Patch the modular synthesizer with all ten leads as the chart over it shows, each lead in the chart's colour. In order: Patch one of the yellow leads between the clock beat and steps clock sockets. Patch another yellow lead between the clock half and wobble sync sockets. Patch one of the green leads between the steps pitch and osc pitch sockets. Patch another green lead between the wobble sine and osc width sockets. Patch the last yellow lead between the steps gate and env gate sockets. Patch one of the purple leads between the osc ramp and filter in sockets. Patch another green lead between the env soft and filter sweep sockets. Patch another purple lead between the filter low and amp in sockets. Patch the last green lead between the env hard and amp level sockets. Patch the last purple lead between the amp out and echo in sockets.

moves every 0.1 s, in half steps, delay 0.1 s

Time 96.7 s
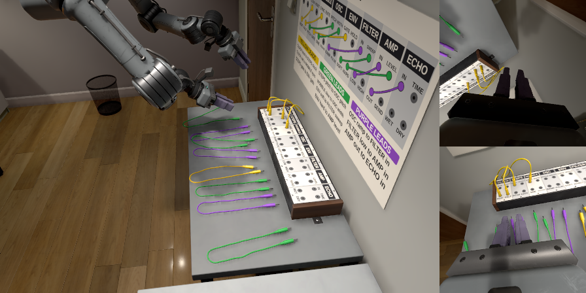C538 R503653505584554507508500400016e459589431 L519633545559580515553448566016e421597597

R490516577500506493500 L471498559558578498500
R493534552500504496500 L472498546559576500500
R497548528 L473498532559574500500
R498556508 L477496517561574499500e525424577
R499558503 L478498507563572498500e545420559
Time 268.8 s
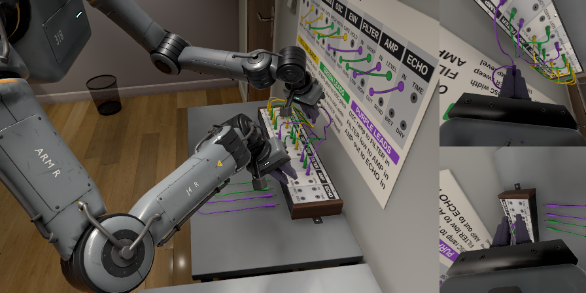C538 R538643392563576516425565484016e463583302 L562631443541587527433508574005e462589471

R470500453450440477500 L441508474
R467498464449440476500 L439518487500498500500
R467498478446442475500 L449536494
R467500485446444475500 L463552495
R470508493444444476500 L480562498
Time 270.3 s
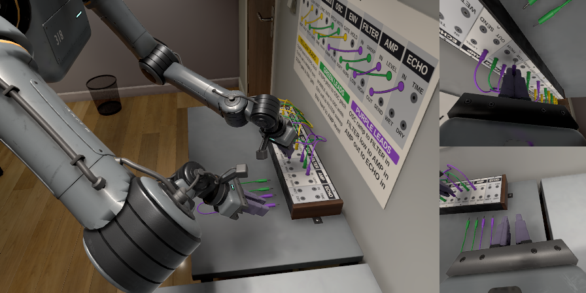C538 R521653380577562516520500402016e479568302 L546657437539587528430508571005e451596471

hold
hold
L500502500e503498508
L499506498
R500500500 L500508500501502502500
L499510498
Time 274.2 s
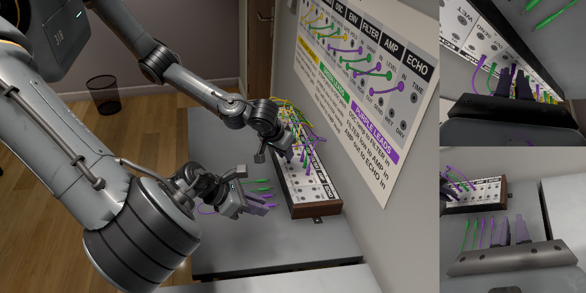C538 R521653380577562516520500402016e479568302 L544659436539588528431508572016e451597471

L483458487
R500500500500502500500 L484456489500502500500
R502500499499502498500 L486460497503506501500
R503500501501502497500 L490466506507514503500
R504498502500504496500 L493474519510532505500
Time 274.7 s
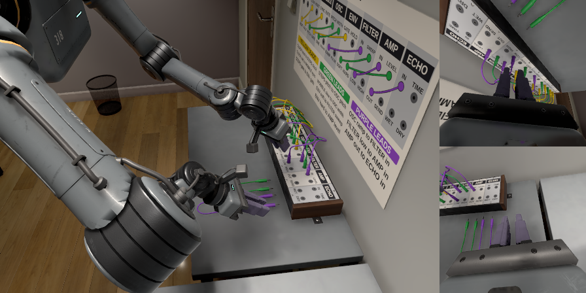C538 R521653380577561515519500402016e479568302 L540647433540587528434507574016e451596476

R503498501501504494500e496514509 L495482529516548506500
R503500501501504494500 L491490539524566508500
R505500497501506494500e491518508 L488496541529582508500
R507500500501506494500 L487498544535594506500
R504500507501504494500 L485500543540600503500
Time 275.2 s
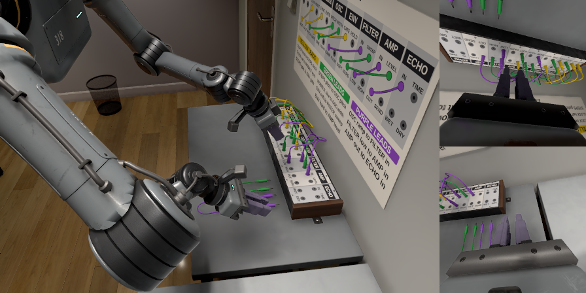C538 R523653380581557512514500401016e478572305 L537644444550585518498481598016e440598492

R503498527500504493500 L485498540540600500500
R501498549500506493500 L483498540541598498500e474468585
R497502585501506494500 L479500542543592494500e493448597
R496504609500504496500 L481498541544584491500
R493510619500504496500 L482498531546574490500
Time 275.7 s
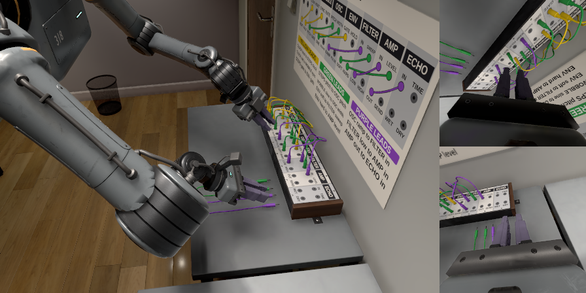C538 R523653394585553509510500401016e480578318 L532643454561579502566449555016e434590512

R492520614500504496500 L482500521546566490500
R493534592501502497500 L483500511547560489500
R494542565 L483498504548558486500
R496548531 L485498498548556486500
R496548509 L485498498549552488500
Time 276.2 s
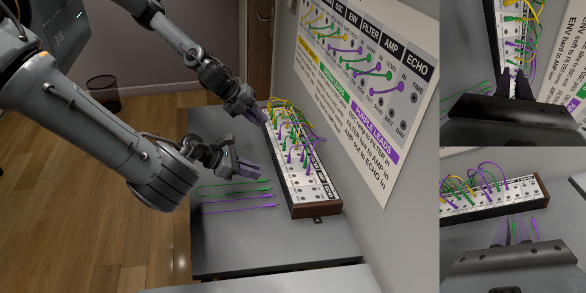C538 R521662419586550507508500400016e472590346 L527643458569572496569432475016e438573529

R500544500 L483498496551550487500
R501540497 L485498498552550486500
R499528498 L486498500555550486500
R500516500 L486498497556548488500
R500508500 L486498497555546489500
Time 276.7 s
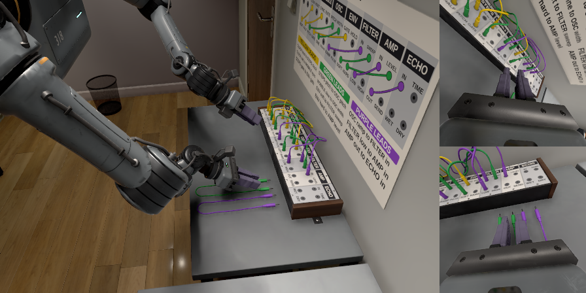C538 R521671419586550507508500400016e467594348 L523642458576565497535454419016e443568531

L489500498555544489500
L490504499551536491500
L493510500543526494500
L496520500533516496500
L497532502524506497500
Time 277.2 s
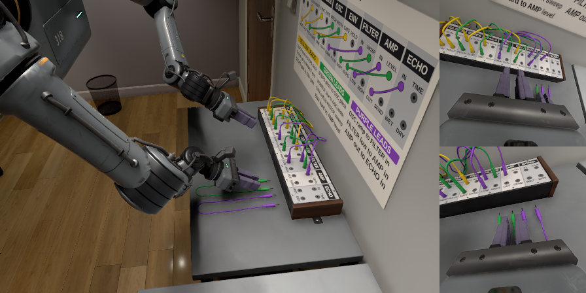C538 R521672419586551507508500400016e467594348 L520644457580560500506493400016e449567527

L498542501513498499500
L498550501506494501500
L498554501e508524471
L498552501500496500500
L500544500
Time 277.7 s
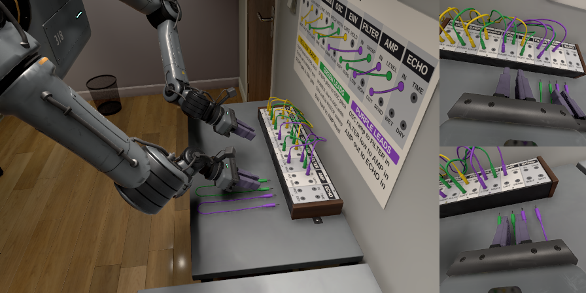C538 R521672420586551507508500400016e467594348 L520658458580560506508499400016e451574519

L499536498
L500524500
L500514500
L500506500
hold
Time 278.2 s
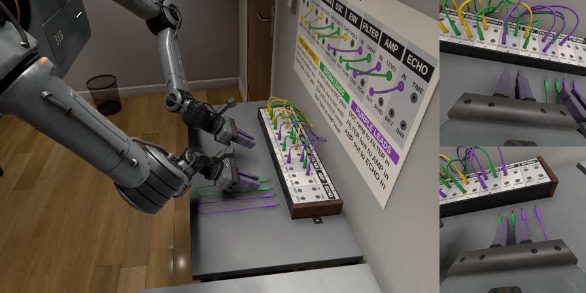C538 R521672419586551507508500400016e467594348 L520664458580560507509499400016e451577517

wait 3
L500500500
hold
hold
R503502501
R506504501500502500500
R508510502
R509516504500502500500
R508522502
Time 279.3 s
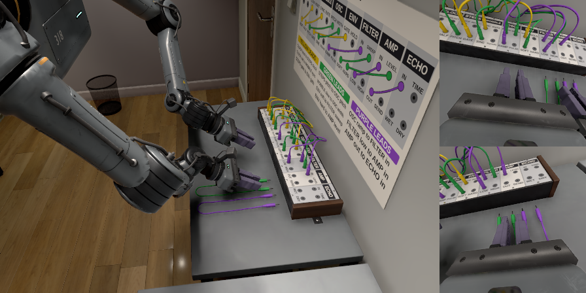C538 R522673420586550506507500400016e465595350 L520664458580560507509499400016e451577517

R505522504
R503516501
R502510499
hold
hold
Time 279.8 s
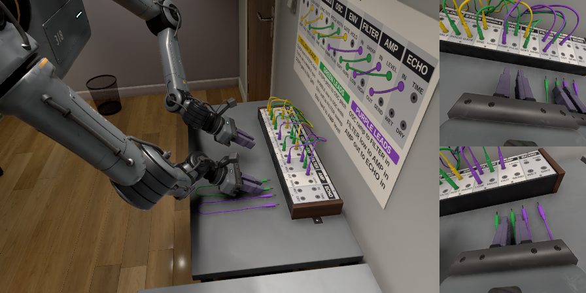C538 R524678420586550506507500400016e463596353 L520664458580560507509499400016e451577517

R498502501500500500484
hold
hold
hold
hold
hold
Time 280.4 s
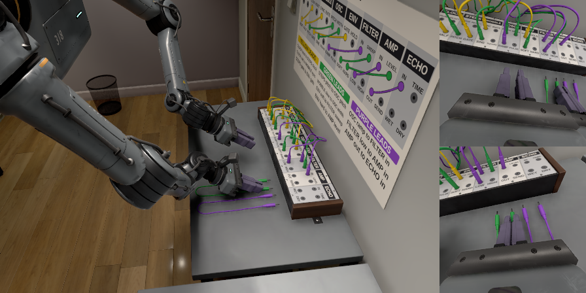C538 R524678420586550506507500400006e463596353 L520664458580560507509499400016e451577517

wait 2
R499492498
R500480496
R501462490499500503500 L500500500
R502446480500500507500
R500442455500500514500
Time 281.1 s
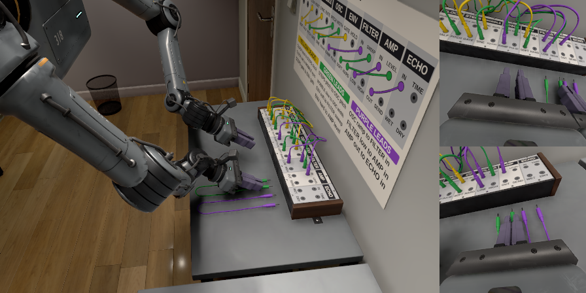C538 R523673419586551506507500400006e466594349 L520664458580560507509499400016e451577517

R496446431498500520500
R495462418497500525500
R495478418498500527500 L499500498
R493492419498498527500 L500500493502498499500
R493500426499498524500 L499500479501494497500
